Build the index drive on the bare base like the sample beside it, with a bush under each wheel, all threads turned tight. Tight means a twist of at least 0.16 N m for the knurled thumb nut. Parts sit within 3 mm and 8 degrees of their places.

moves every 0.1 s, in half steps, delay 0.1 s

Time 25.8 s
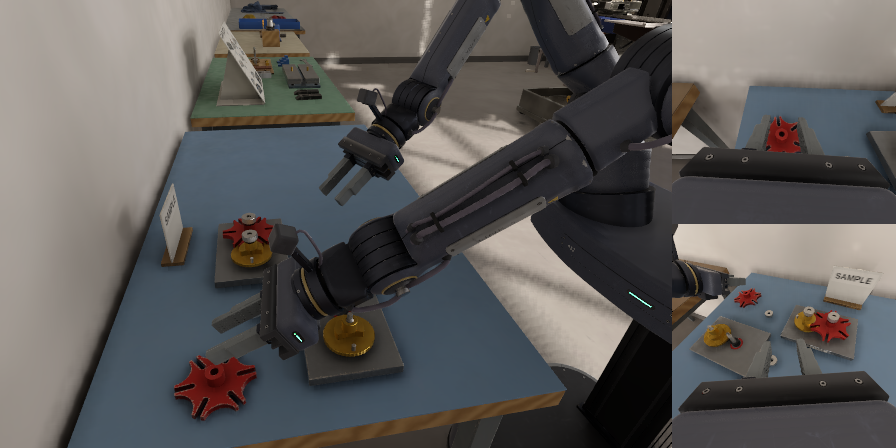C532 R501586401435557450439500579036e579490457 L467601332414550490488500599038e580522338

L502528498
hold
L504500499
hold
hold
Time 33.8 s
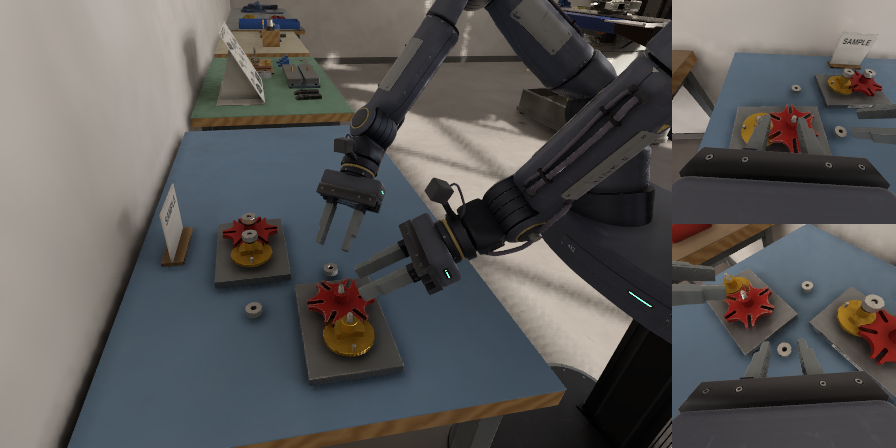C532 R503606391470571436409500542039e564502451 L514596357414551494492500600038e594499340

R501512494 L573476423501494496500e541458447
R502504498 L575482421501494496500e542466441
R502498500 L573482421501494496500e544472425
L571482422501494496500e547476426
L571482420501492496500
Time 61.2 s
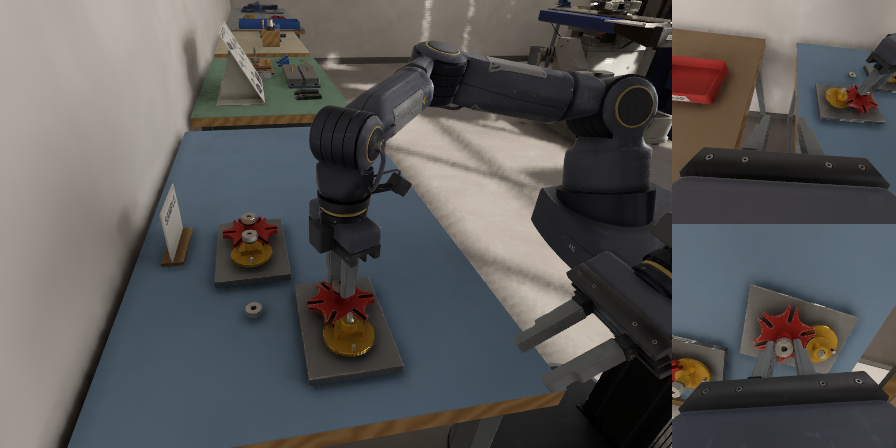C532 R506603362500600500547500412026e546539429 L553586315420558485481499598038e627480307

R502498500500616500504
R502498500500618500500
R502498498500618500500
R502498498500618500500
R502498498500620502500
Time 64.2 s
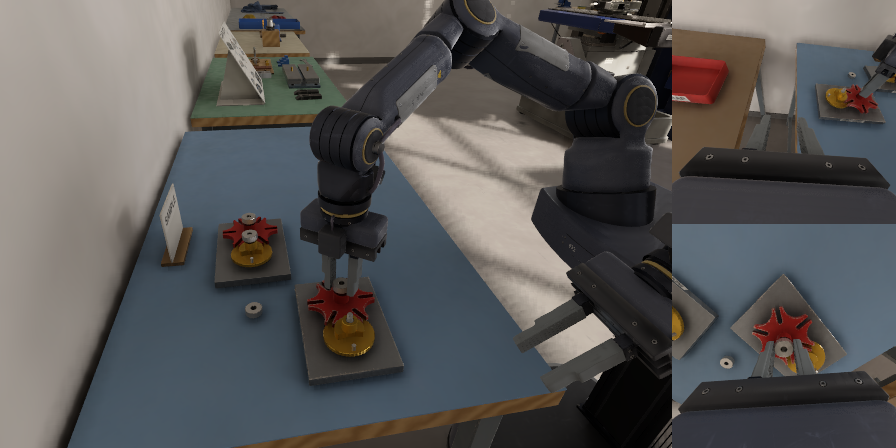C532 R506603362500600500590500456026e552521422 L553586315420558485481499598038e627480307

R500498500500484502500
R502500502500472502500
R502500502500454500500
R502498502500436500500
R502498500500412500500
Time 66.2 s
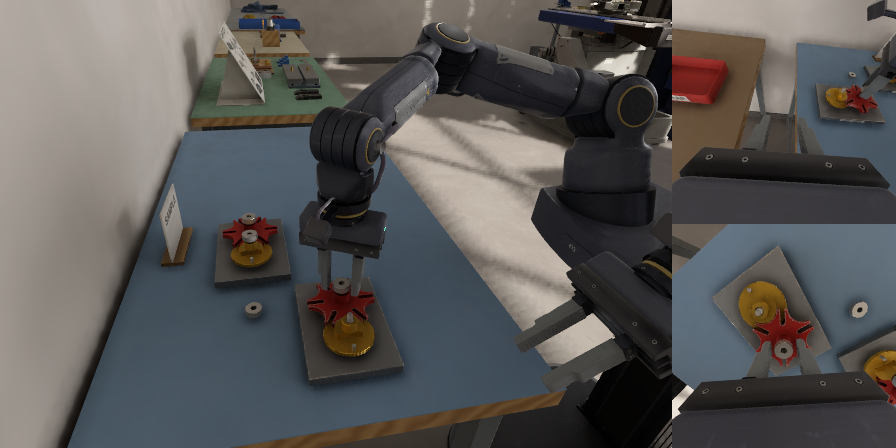C532 R506603362500600500401500517035e547533428 L553586315420558485481499598038e627480307

R502498500500382500500
R502498498500382500500
R502500500500378500500e496520501
R502498502500382500500
R502498502502380500500
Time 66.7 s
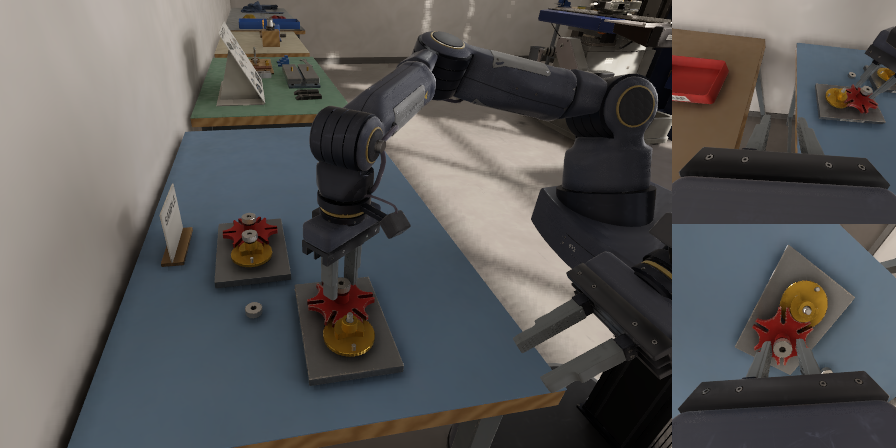C532 R506603362500600500442500418035e546536429 L553586315420558485481499598038e627480307

R502498500500380500500
R502500498500380500500
R502500500500384500500
R502498500500402500500
R502498502500424500500
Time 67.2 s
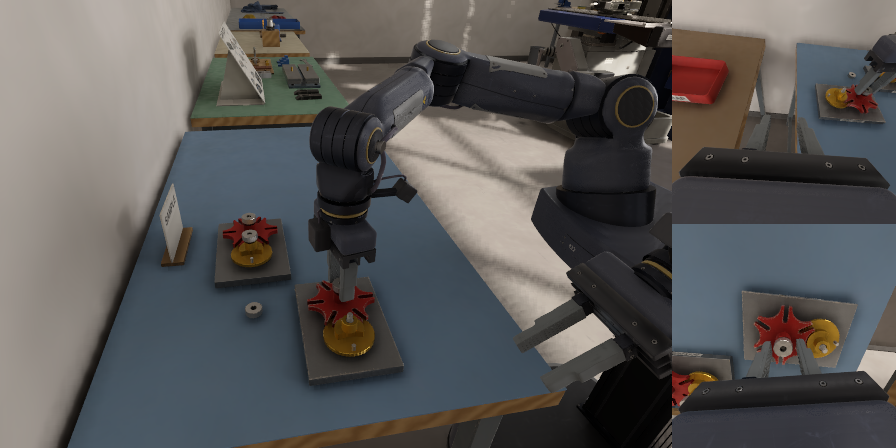C532 R506604362500600500555500416035e546539430 L553586315420558485481499598038e627480307

R502498502500458500500
hold
R502498500500498500500
hold
hold
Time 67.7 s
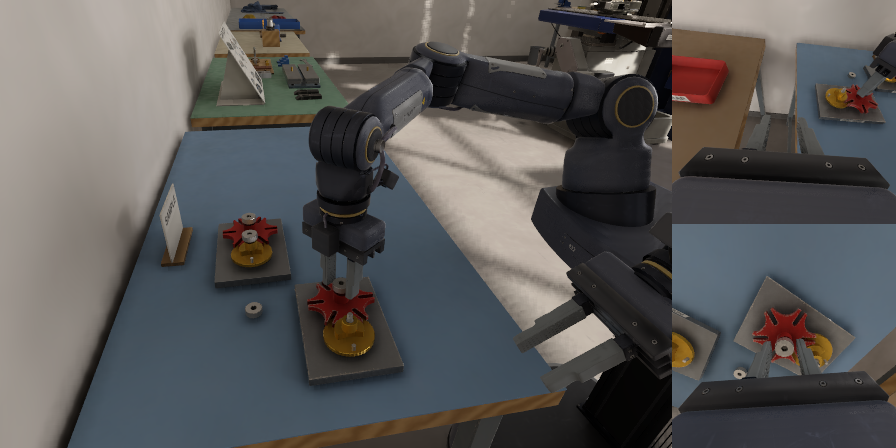C532 R506603362500600500575500434035e546540430 L553586315420558485481499598038e627480307

R502498500500504502484
R502498500500506502500
R502498500500516500500
R502498500500528500500
R502500500500546500500
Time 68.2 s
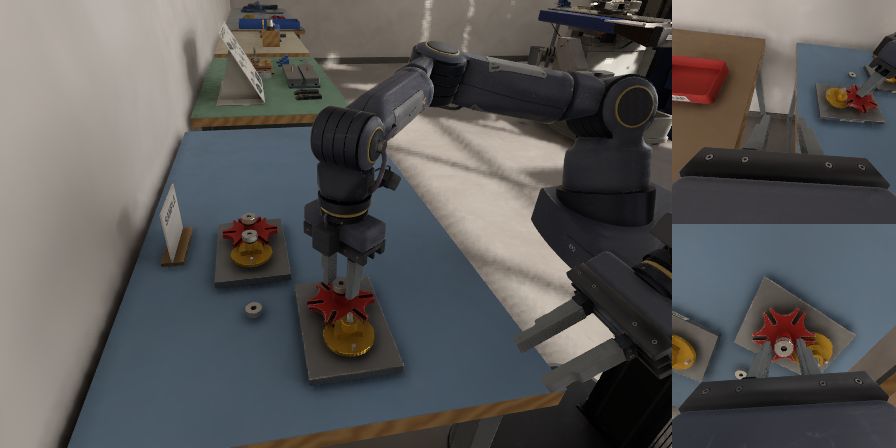C532 R506603362500600500571500430033e546539430 L553586315420558485481499598038e627480307

R502500500500564500500
R502500500500590500500
R502500500500608500500e500500498
R504500499500620500500
R504500499500618500500
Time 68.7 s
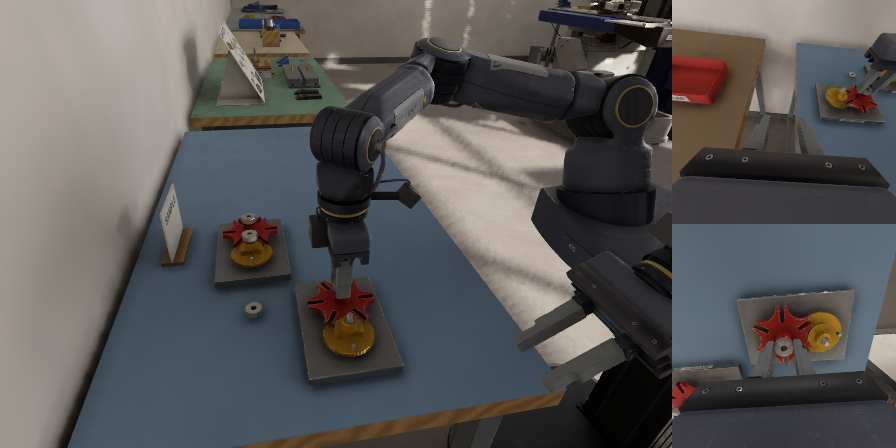C532 R506603362500600500509500400026e546538429 L553586315420558485481499598038e627480307

R502500498498618500500
R502500498498620500500
R503500496500620502500
R503500496500620502500
R503500496498618502500
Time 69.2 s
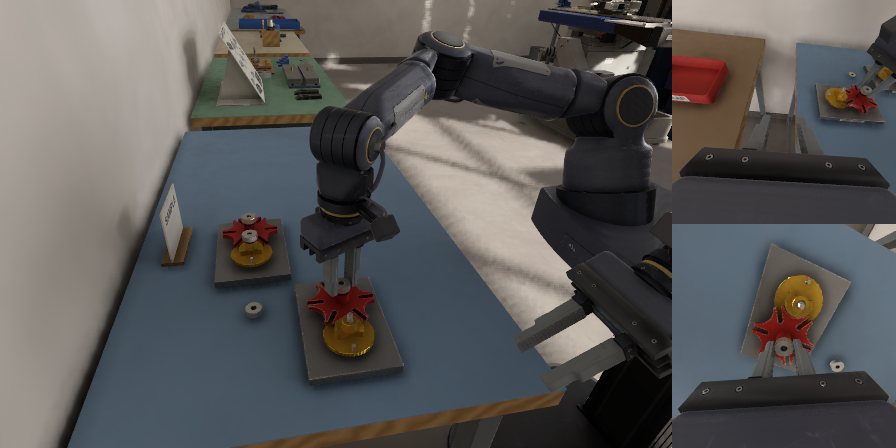C532 R506603363500600501414500449026e546535429 L553586315420558485481499598038e626480307

R501500496498618502500
R501500496498620502500
R501500496498620502500
R500500498498618502500
R500500498500622502500e503494495
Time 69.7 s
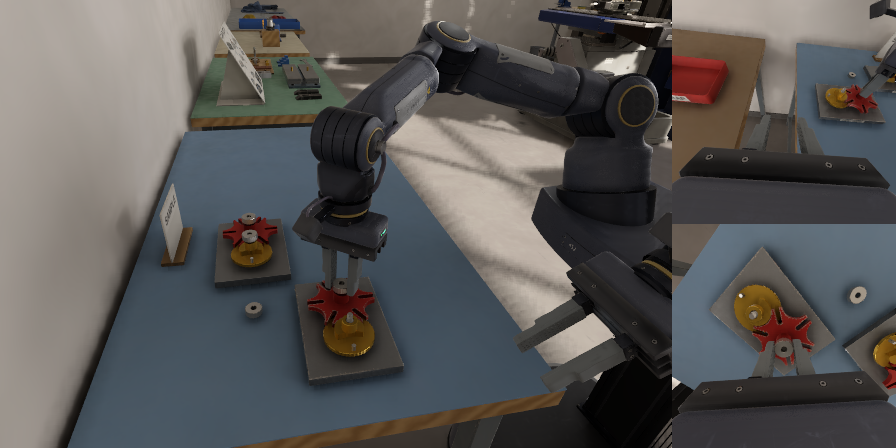C532 R506603362500600500415500553025e547532428 L553586315420558485481499598038e626480307

R500500498500620502500
R500500498500622502500
R500500498500620502500
R500500498500620502500
R500500498500620502500
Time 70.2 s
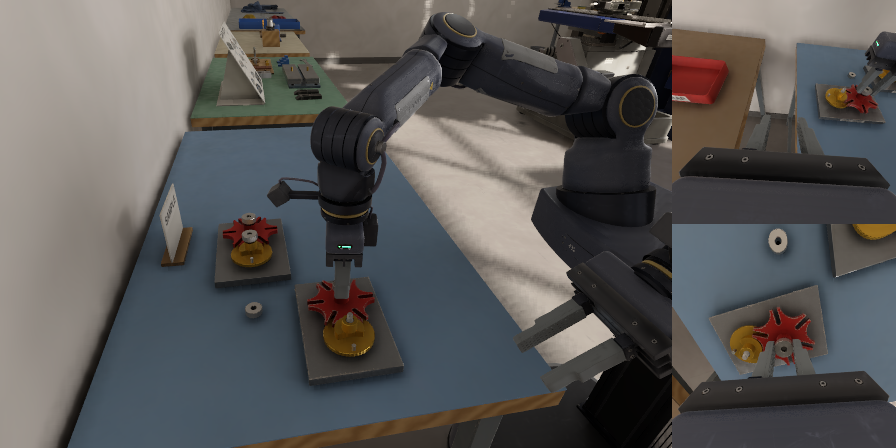C532 R506604362500600501511499599025e548529426 L553586315420558485481499598038e627480307

R500500498500618502500
R500500498498620502500
R500500498498620502500
R500500498500618502500
R500500498500616502500
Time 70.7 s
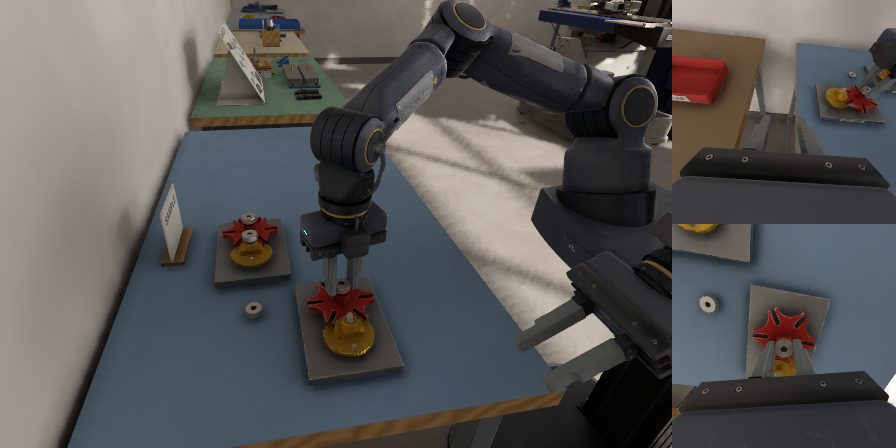C532 R506604362500600500594500533025e550524424 L553586315420558485481499598038e627480307

R500500498500598502500
R500500498500576502500
R500500500498544502500
R500500500500514502500
hold
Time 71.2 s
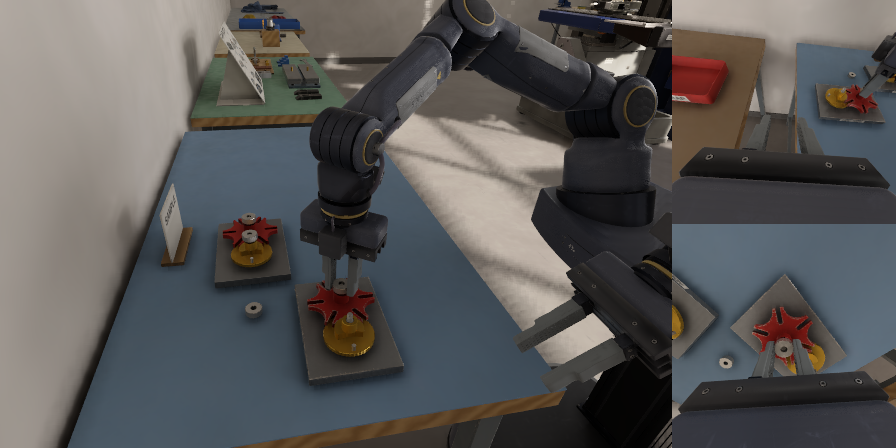C532 R506604362500600500590500456025e551521422 L553586315420558485481499598038e627480307

hold
R502498500500500500500
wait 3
R502498500500496500510
R500500500500492500500
R500500500500484502500
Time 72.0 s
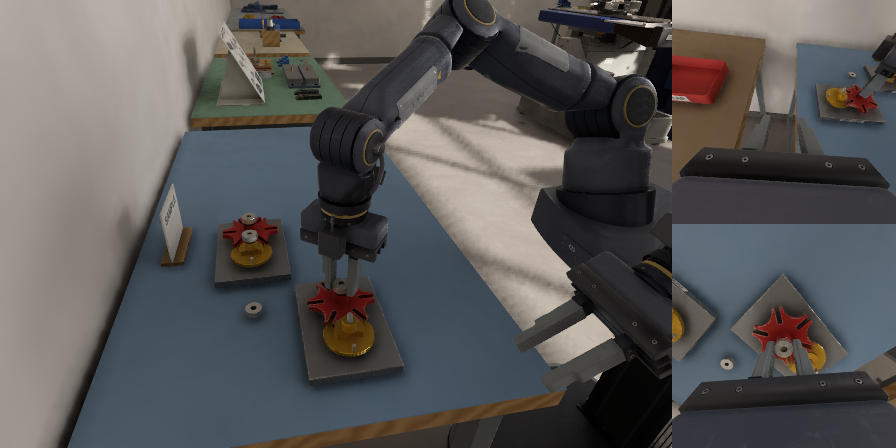C532 R506604362500600501590500456025e552521421 L553586315420558485481499598038e627480307

R500500500500472502500
R502498500500448500500
R502498500500422500500
R502498502500402500500
R502498502500388500500
